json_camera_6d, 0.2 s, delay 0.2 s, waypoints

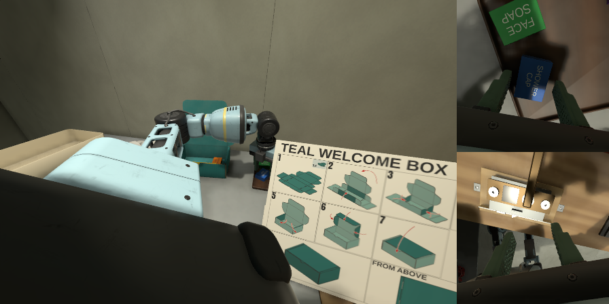R 231 271 -141, 0 86 51, 22 49 -84, 50. L 146 76 626, 8 81 58, 76 33 -56, 58. Base. Head 77 30. Camera 1214, 0 -87 -50
{"right": {"position": [0.231, 0.271, -0.141], "rotation": [0.976, -0.110, 0.189, 0.218, 0.493, -0.842], "gripper": 0.050}, "left": {"position": [0.146, 0.076, 0.626], "rotation": [0.645, -0.491, 0.586, 0.760, 0.327, -0.562], "gripper": 0.058}, "base": [0.000, 0.000, 0.000], "head": [1.351, 0.521]}

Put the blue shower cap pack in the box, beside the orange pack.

{"right": {"position": [0.231, 0.271, -0.142], "rotation": [0.976, -0.117, 0.184, 0.218, 0.493, -0.842], "gripper": 0.050}, "left": {"position": [0.147, 0.085, 0.633], "rotation": [0.637, -0.495, 0.590, 0.766, 0.323, -0.556], "gripper": 0.058}, "base": [0.000, 0.000, 0.000], "head": [1.348, 0.521]}
